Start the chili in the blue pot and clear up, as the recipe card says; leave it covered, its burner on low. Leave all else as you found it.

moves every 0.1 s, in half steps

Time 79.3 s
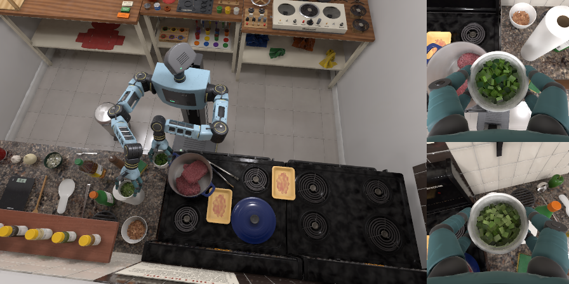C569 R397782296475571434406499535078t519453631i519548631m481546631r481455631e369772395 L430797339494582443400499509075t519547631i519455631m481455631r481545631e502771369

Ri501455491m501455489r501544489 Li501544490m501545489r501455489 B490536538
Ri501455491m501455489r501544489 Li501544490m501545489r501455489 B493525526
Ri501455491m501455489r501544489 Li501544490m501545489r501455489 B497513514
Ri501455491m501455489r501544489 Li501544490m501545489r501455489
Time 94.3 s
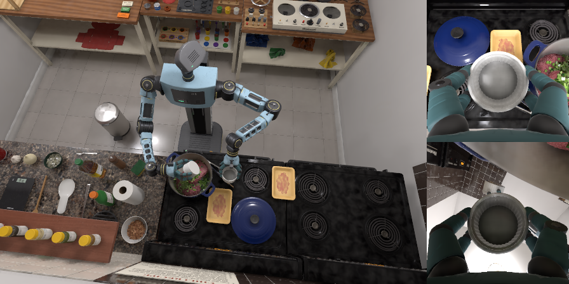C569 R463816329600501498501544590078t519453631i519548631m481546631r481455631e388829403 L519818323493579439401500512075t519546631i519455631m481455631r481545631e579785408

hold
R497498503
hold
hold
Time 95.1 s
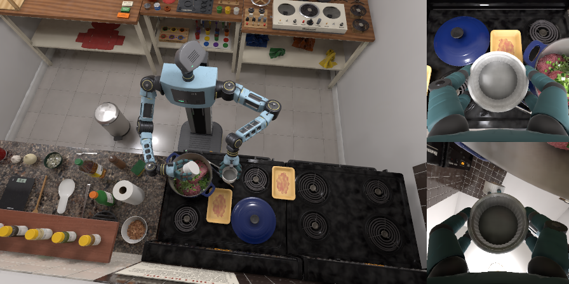C569 R463816329600501498501544590078t519453631i519548631m481546631r481455631e388829403 L519818323493579439401500512075t519546631i519455631m481455631r481545631e579785408

L496496502
hold
hold
hold
R503496505495496509500t500532496i501454491m501455489r501544489
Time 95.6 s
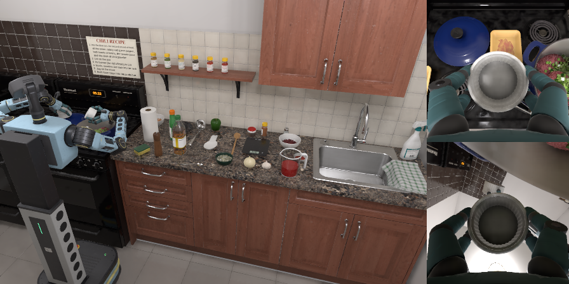C530 R288733743402501517485544411078t519453631i519548631m481546631r481455631e351746658 L234735759517579559596500473075t519546631i519455631m481455631r481545631e161702684

R491494495508490479500i501454491m501455489r501544489
R485490494514484464500i501454491m501455489r501544489
R481488493519480453500i501454491m501455489r501544489
R478488490521478445500i501454491m501455489r501544489
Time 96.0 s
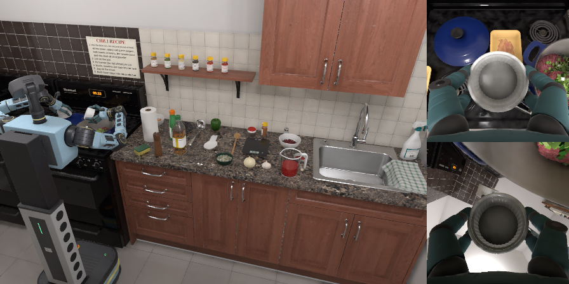C530 R286733743402517510500551414078t519453631i519548631m481546631r481455631e352740663 L234735759517579559596500473075t519546631i519455631m481455631r481545631e161702684

R477490489523478442500i501454491m501455489r501544489
R478492487526478441500i501454491m501455489r501544489
R479494485529476443500i501454491m501455489r501544489
R480498483531476444500i501454491m501455489r501544489e481446528
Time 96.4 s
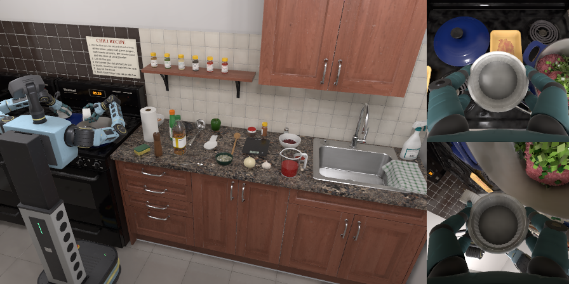C530 R282733741413549502530557424078t519453631i519548631m481546631r481455631e352728669 L234735759517579559596500473075t519546631i519455631m481455631r481545631e161702684

R481500482531476447500i501454491m501456489r501544489
R482502480533476448500i501454491m501456489r501544489
R483506478536476447500i501454491m501456489r501544489
R484508476538476448500i501454491m501456489r501544489
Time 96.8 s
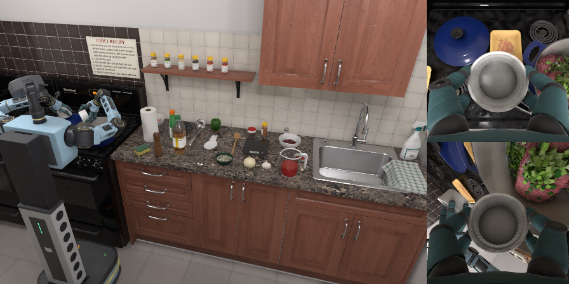C530 R279734739430571503555557439078t519453631i519548631m481546631r481455631e349720673 L234735759517579559596500473075t519546631i519455631m481455631r481545631e161702684

R485510477540476452500i501454491m501456489r501544489
R490512478541478454500i501454491m501456489r501544489
R493516477543478455500i501454491m501456489r501544489
R494518478544476456500i501454491m501456489r501544489
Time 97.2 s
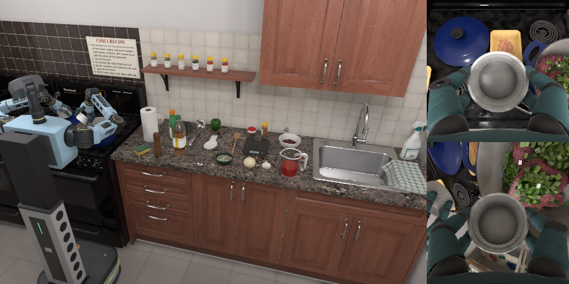C530 R277737736455588516581547464078t519453631i519548631m481546631r481455631e350716674 L234735759517579559596500473075t519546631i519455631m481455631r481545631e162702684

R497518477544476456500i501454491m501456489r501544489
R498516480548476458500i501454491m501456489r501544489
R501512482548476461500i501454491m501456489r501544489
R505508484551476465500i501454491m501456489r501544489
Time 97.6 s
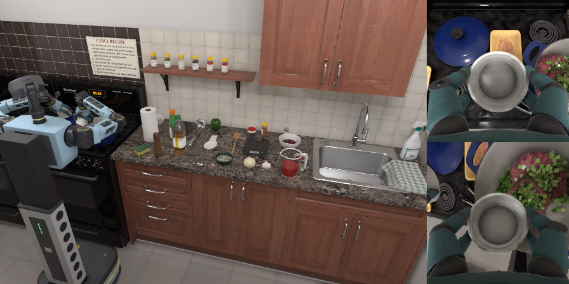C530 R276741733475590536594531488078t519453631i519548631m481546631r481455631e352714674 L234735759517579559596500473075t519546631i519455631m481455631r481545631e162702684

R508502486553476466500i501454491m501456489r501544489
R510500487552478468500i501454491m501456489r501544489
R512496491552478468500i501455491m501456489r501544489
R524492503546480474500i502454491m501456489r501544489
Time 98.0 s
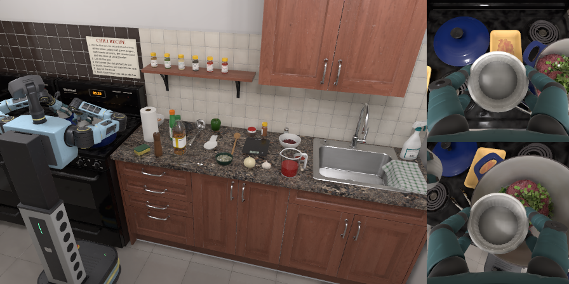C530 R278741732486579560599512508078t519453631i519548631m481546631r481455631e356712672 L234735759517579559596500473075t519546631i519455631m481455631r481545631e162702684

R542490520537482477500i502454491m501456489r501544489
R567484544524486486500i502455491m501456489r502544489
R583478563514488492500i502455491m502456489r502544489
R583478563506492497500i502455491m502456489r502544489
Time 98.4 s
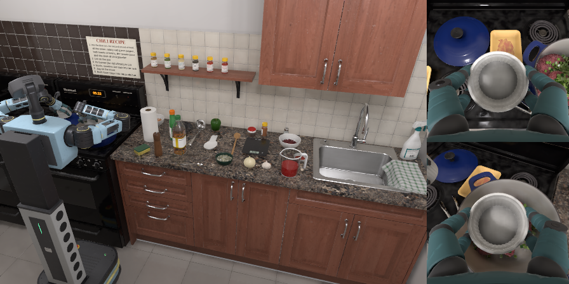C530 R287739739487568572598499519078t519453631i519548631m481546631r481455631e364711668 L234735759517579559596500473075t519546631i519455631m481455631r481545631e162702684

R569480552i502455491m502456489r502544489
R541488529500498500500i502455491m502456489r502544489
R519492511i502454491m502456489r502544489
Ri502454491m502456489r502544489
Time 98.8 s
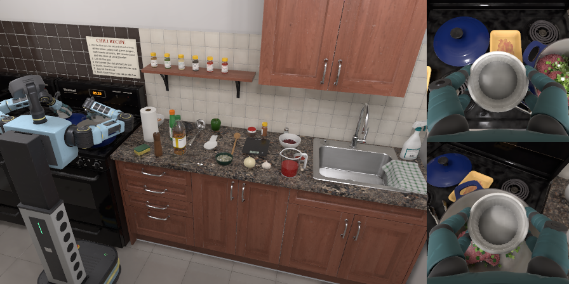C530 R296736746486568572598498521078t519453631i519548631m481546631r481455631e368709666 L234735759517579559596500473075t519546631i519455631m481455631r481545631e161702684

Ri502455491m502456489r502544489
Ri502455491m502456489r502544489
Ri502455491m502456489r502544489
Ri502454491m502456489r502544489 B498498500
Ri502454491m502456489r502544489 B496495501
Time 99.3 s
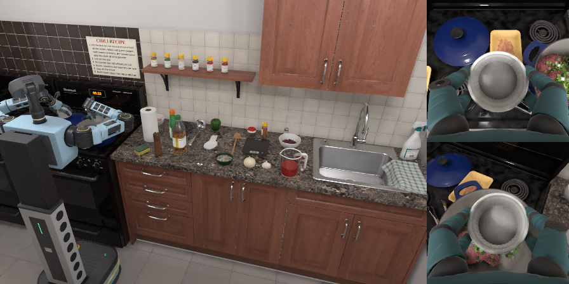C530 R296736746486568572598498521078t519453631i519548631m481546631r481455631e368709666 L234735759517579559596500473075t519546631i519455631m481455631r481545631e162702684

Ri502455491m502456489r502544489 B492491501
Ri502455491m502456489r502544489 B489487501
Ri502455491m502456489r502544489 B486483501
Ri502454491m502456489r502544489 B483479502
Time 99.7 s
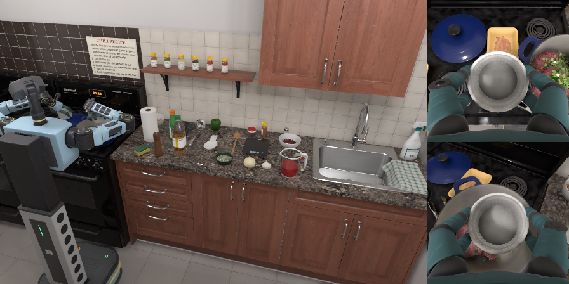C530 R299736741486568572598498521078t519453631i519548631m481546631r481455631e372709660 L237735753517579559596500473075t519546631i519455631m481455631r481545631e165702678

Ri502454491m502456489r502544489 B480476503
Ri502455491m502456489r502544489 B477472504
Ri502455491m502456489r502544489 B474469504
Rt499532496i502455491m502456489r502544489 B471466504
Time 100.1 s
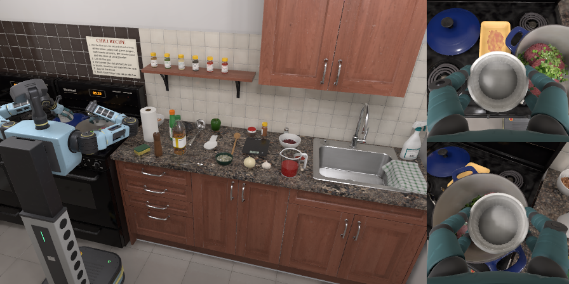C530 R305736732485568572598498522078t519453631i519548631m481546631r481455631e379709650 L243735743516579560596500474075t519546631i519455631m481455631r481545631e173702665

Ri502454491m502456489r502544489 B468463504
Ri502455491m502456489r502544489 B466459504
Ri502455491m502456489r502544489 B463456504
Ri502455491m502456489r502544489 B461454505
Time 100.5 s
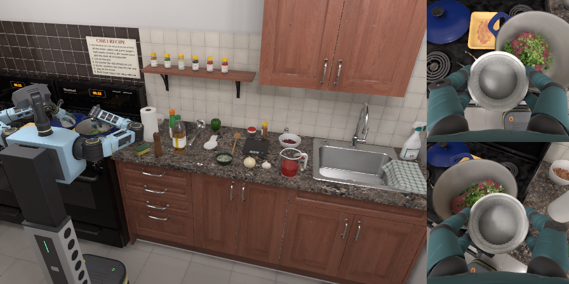C530 R317736712484568571597498523078t518453631i519548631m481546631r481455631e391709633 L255735723515579560597500475075t519546631i519455631m481455631r481545631e184702646

Ri502455491m502456489r502544489 B459452505
Ri502455491m502456489r502544489 B458449506
Ri502455491m502456489r502544489 B456447506
Ri502455491m502456489r502544489 B454445506
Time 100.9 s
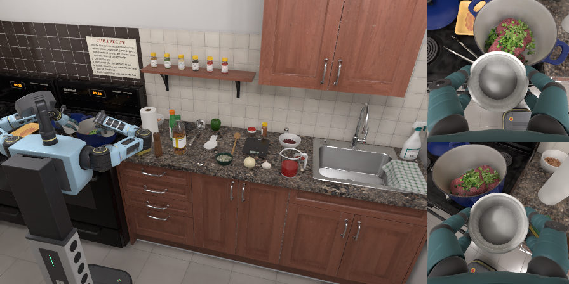C530 R331736691483568571597498525078t518453631i519548631m481546631r481455631e406709613 L268735700514579560597500477075t519546631i519455631m481455631r481545631e199702623

Ri502455491m502456489r502544489 B453444506
Ri502455491m502456489r502544489 B452442506
Ri502455491m502456489r502544489 B451441506
Ri502455491m502456489r502544489 B450440506
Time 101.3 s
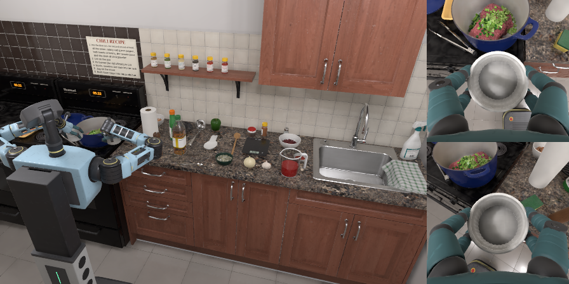C530 R347736667482568571596498526078t518453631i519548631m481546631r481455631e424709590 L285735675513579560598500478075t519546631i519455631m481455631r481545631e217702596

Ri502455491m502456489r502544489 B450440507
Ri502455491m502456489r502544489 B449440507
Ri502455491m502456489r502544489 B449439507
Ri502455491m502456489r502544489 L500498496 B449439507
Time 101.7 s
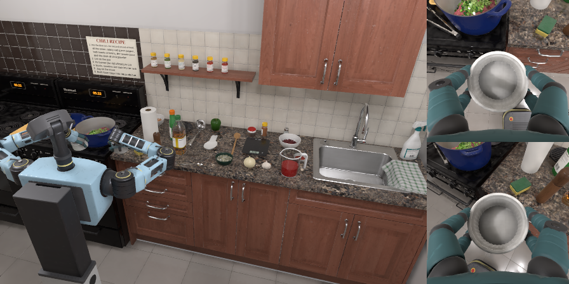C530 R365736641480568571596498528078t518453631i519548631m481546631r481455631e442709567 L302735649512579560598500480075t519546631i519455631m481455631r481545631e235702569

Ri502455491m502456489r502544489 B449439507
Ri502455491m502456489r502544489 B450440506
Ri502455491m502456489r502544489 B451441506
Ri502455491m502456489r502544489 B452443506
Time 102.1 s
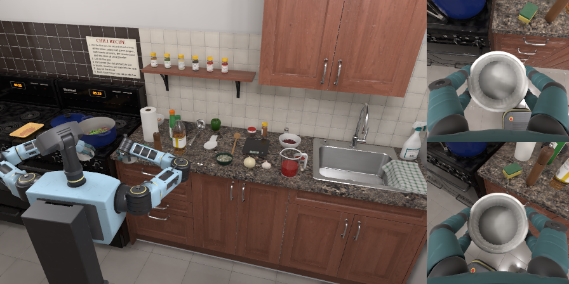C530 R383736617479568570595498530078t518453631i519548631m481546631r481455631e462709543 L320735623511579561598500482075t519546631i519455631m481455631r481545631e255702541

Ri502455491m502456489r502544489 B452444506
Ri502455491m502456489r502544489 B454445506
Ri502455491m502456489r502544489 B456447506
Ri502455491m502456489r502544489 B458449506
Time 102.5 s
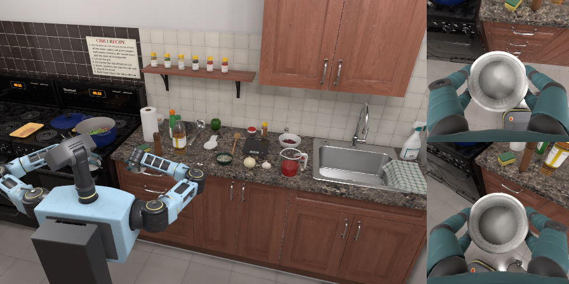C530 R399736594478568570595498532078t518453631i519548631m481546631r481455631e480709523 L336735599510579561599500484075t519546631i519455631m481455631r481545631e273702517

Ri502455491m501456489r502544489 B459451505
Ri502455491m501456489r501544489 B461453505
Ri502455491m501456489r501544489 B463456505
Ri501455491m501456489r501544489 B466459505
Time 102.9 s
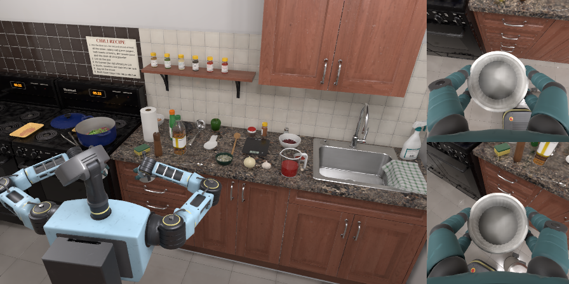C530 R414736575477568569594499533078t518453631i519548631m481546631r481455631e496709505 L351735579509579561599500485075t519546631i519455631m481455631r481545631e289702496

Ri501455491m501456489r501544489 B468462504
Ri501455491m501456489r501544489 B471466504
Ri501455491m501456489r501544489 B473469503
Ri501455491m501456489r501544489 B476472503
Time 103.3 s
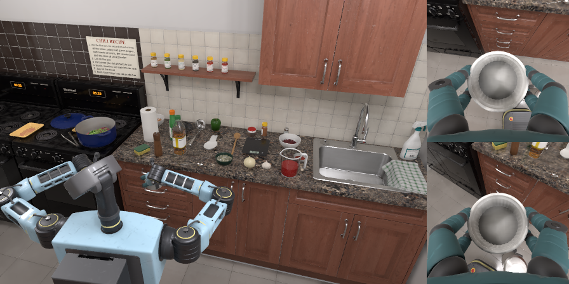C530 R425736561476568569594499534078t518453631i519548631m481546631r481455631e507709492 L362735565508579561599501486075t519546631i519455631m481455631r481545631e301702481

Ri501455491m501456489r501544489 B479475503
Ri501455491m501456489r501544489 B483479503
Ri501455491m501456489r501544489 B486483502
Ri501455491m501456489r501544489 B489487501
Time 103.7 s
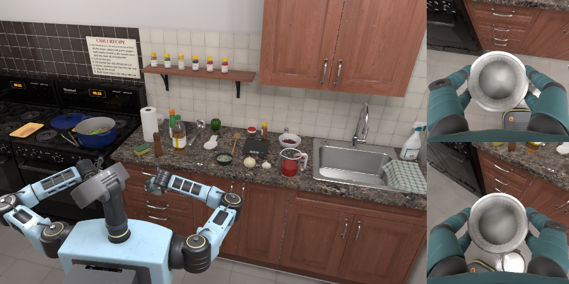C530 R433736553475568569594499535078t518453631i519548631m481546631r481455631e515709484 L369735555508579561599501487075t519546631i519455631m481455631r481545631e308702471

Ri501455491m501456489r501544489 B491490501
Ri501455491m501456489r501544489 B495494500
Ri501455491m501456489r501544489 B498497500
Ri501455491m501456489r501544489 B500494497
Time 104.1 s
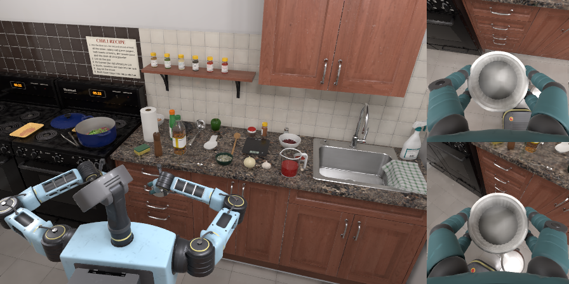C530 R435736550475568569594498535078t518453631i519548631m481546631r481455631e518709481 L372735552508579561599500487075t519546631i519455631m481455631r481545631e311702468

Ri501455491m501456489r501544489 B501485493
Ri501455491m501456489r501544489 B502475488
R515496495502500501500i501455491m501456489r501544489 B502465484
Ri501455491m501456489r501544489 B501456480
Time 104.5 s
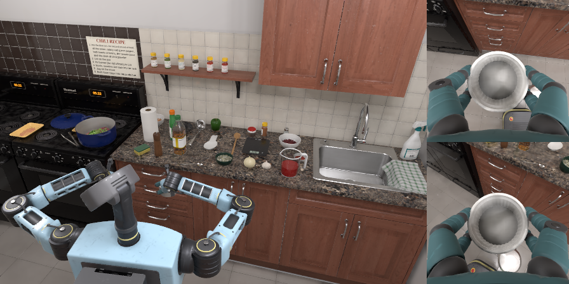C530 R447736549478568570595498532078t518453631i519548631m481546631r481455631e529709477 L384735554510579561599500484075t519546631i519455631m481455631r481545631e322702472

Ri501455491m501456489r501544489 B501448477
Ri501455491m501456489r501544489 B502442474
Ri501455491m501456489r501544489 B502437471
Ri501455491m501456489r501544489 B502433468
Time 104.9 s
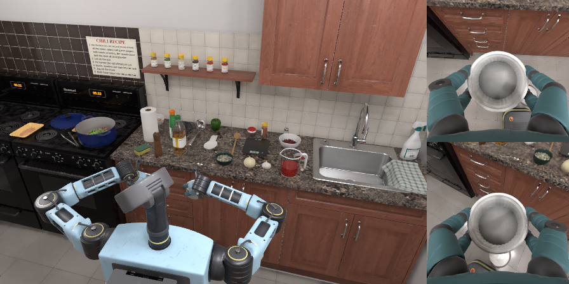C530 R476736546482568571596498526078t518453631i519548631m481546631r481455631e557709467 L413735554513579560598500478075t519546631i519455631m481455631r481545631e349702476

Ri501455491m501456489r501544489 B502429467
B502427466
B502427466
B501428466
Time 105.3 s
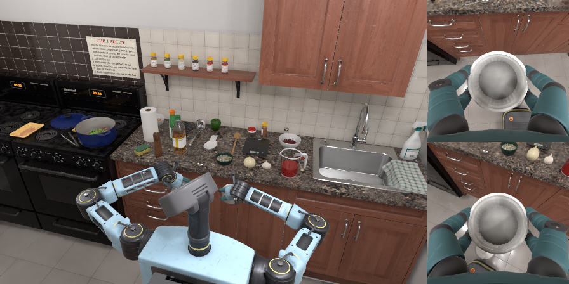C530 R524736536490568573599498516078t518453631i519548631m481546631r481455631e591709451 L462735551520579558595500468075t519546631i519455631m481455631r481545631e386702480

B502431468
B502434470
B502439472
B501445474
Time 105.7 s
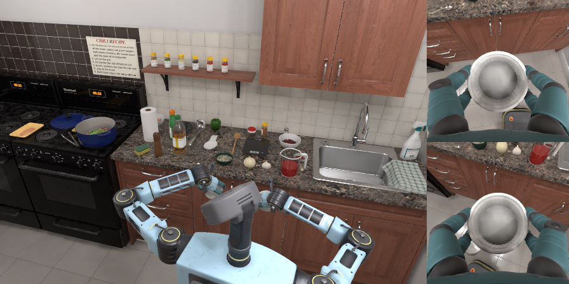C530 R562736524496568573600498507078t518453631i519548631m481546631r481455631e621709434 L502735544525579557591501460075t519546631i519455631m481455631r481545631e419702480

B501453478
B501461482
B502470486
B501480490
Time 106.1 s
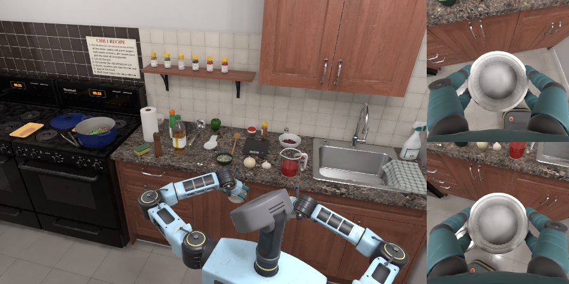C530 R585736514500568574600498502078t518453631i519548631m481546631r481455631e639709421 L527735538527579555589501455075t519546631i519455631m481455631r481545631e440702479

B501490495
B501497498
B505499499
B510499497
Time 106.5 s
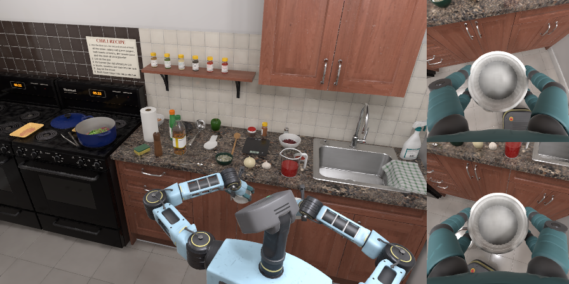C530 R588736513501568574600498500078t518453631i519548631m481546631r481455631e642709420 L530735538528579555589500454075t519546631i519455631m481455631r481545631e444702479

B517499495
B522498493
B527497492
B532497490
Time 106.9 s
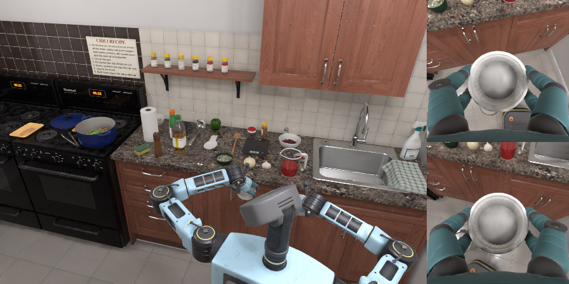C530 R596736520502568573600498499078t518453631i519548631m481546631r481455631e648710425 L538735545529579554588500452075t519546631i519455631m481455631r481545631e451702488

B536497488
B540496487
B544495486
B549495485
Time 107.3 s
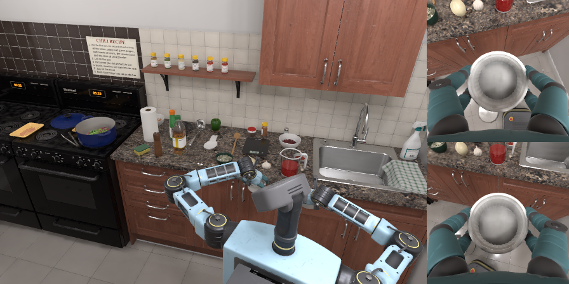C530 R609736531505568573600498495078t518453631i519548631m481546631r481455631e658709434 L552735558531579553586500449075t519546631i519455631m481455631r481545631e463702505

B552495484
B555495483
B557494482
B559494481
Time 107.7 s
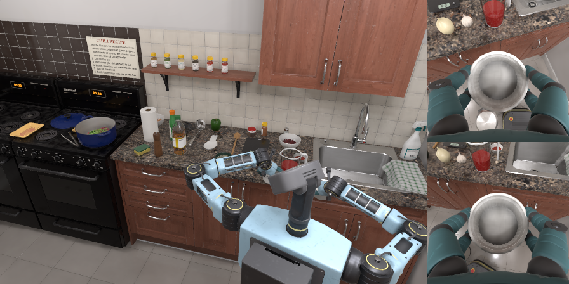C530 R626736544508568573600498491078t518453631i519548631m481546631r481455631e673709447 L570735574534579552584500445075t519546631i519455631m481455631r481545631e481702527

B560493481
B561493481
B562493481
B562494480
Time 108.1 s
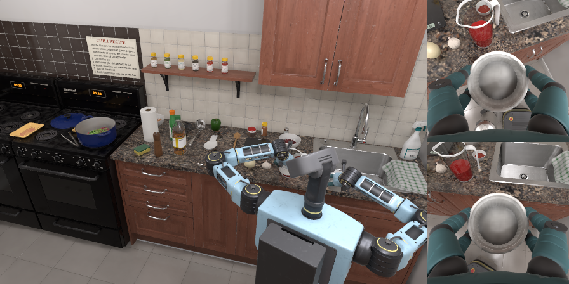C530 R651736561513568572599498485078t518453631i519548631m481546631r481455631e690709460 L598735594537579550580500440075t519546631i519455631m481455631r481545631e503702550

B561494480
B560494481
B559494482
B557494482
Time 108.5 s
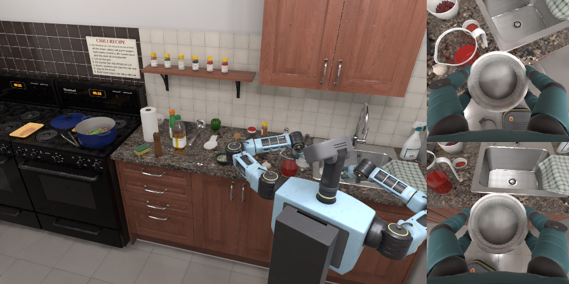C530 R675736575517568572598498479078t518453631i519548631m481546631r481455631e708709472 L623735611539579547577500436075t519546631i519455631m481455631r481545631e526702573

B555494483
B552495484
B549495485
B545496485
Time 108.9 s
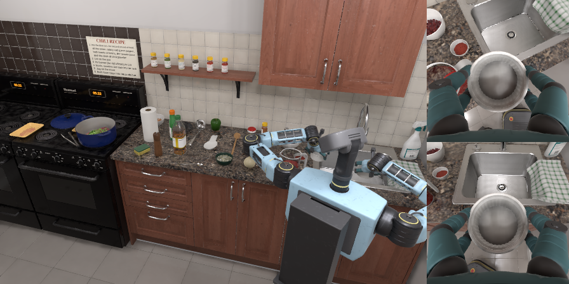C530 R694736585519568571597498475078t518453631i519548631m481546631r481455631e724709482 L643735624541579546574500433075t519546631i519455631m481455631r481545631e547702591

B541496487
B537497488
B532497490
B527497491
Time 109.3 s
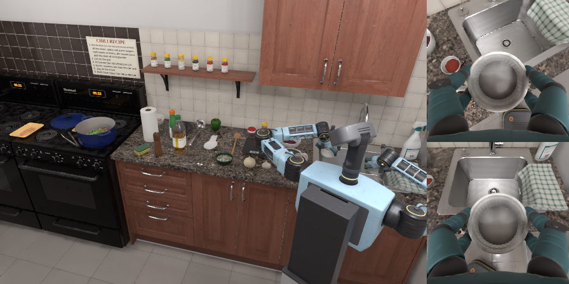C530 R711736594522568570596498471078t518453631i519548631m481546631r481455631e736709488 L663735634543579544571500430075t519546631i519455631m481455631r481545631e563702603

B522497493
B517498495
B511499497
B506500498
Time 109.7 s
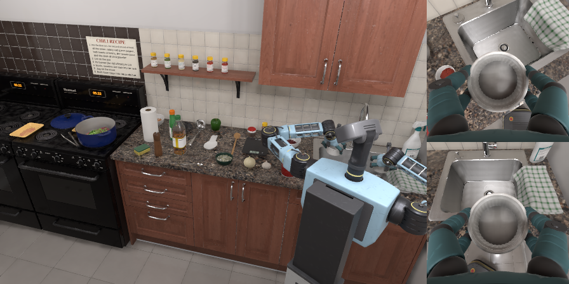C530 R719736597523568570595498470078t518453631i519548631m481546631r481455631e741709491 L671735638544579543570500429075t519546631i519455631m481455631r481545631e570702609

hold
hold
hold
hold
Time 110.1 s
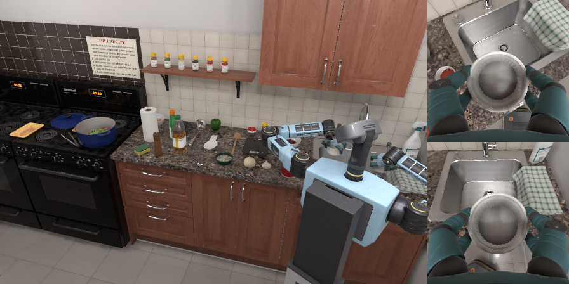C530 R719736597524568570595498470078t518453631i519548631m481546631r481455631e742709492 L671735638544579543570500429075t519546631i519455631m481455631r481545631e571702610

hold
hold
hold
hold
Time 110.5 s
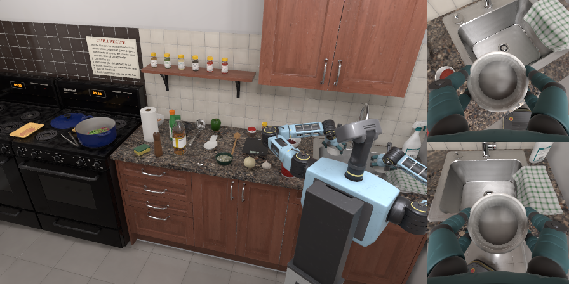C530 R719736597524568570595498470078t518453631i519548631m481546631r481455631e742709492 L671735639544579543570500429075t519546631i519455631m481455631r481545631e571702610

R512518495
R529542498500498500500
R552578498
R570602499500496500500
